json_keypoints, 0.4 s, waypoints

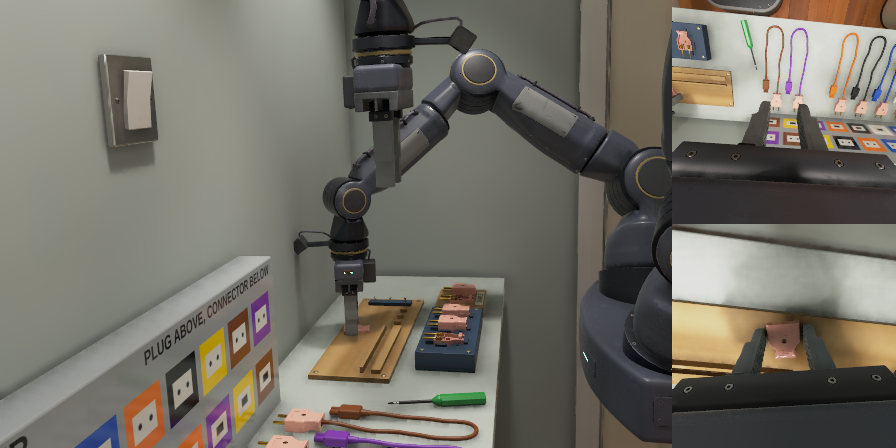R 554 -92 23, 0 0 -100, 20 -98 0, 42. L 413 269 326, -1 0 -100, 0 100 0, 30. Base. Camera 269 1054 417, 25 -95 -18, -97 -25 -5
{"right": {"points": [553.7, -91.7, 142.8, 547.8, -61.6, 22.7, 560.4, -122.1, 22.8]}, "left": {"points": [413.5, 269.7, 446.4, 412.8, 294.1, 326.3, 412.8, 244.4, 326.5]}, "base": [0.0, 0.0, 0.000]}

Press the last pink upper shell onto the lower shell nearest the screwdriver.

{"right": {"points": [553.8, -91.4, 143.0, 551.9, -80.9, 23.0, 556.2, -102.3, 23.0]}, "left": {"points": [413.1, 268.7, 446.5, 412.9, 293.6, 326.5, 412.9, 243.9, 326.5]}, "base": [-0.2, 0.3, 0.000]}
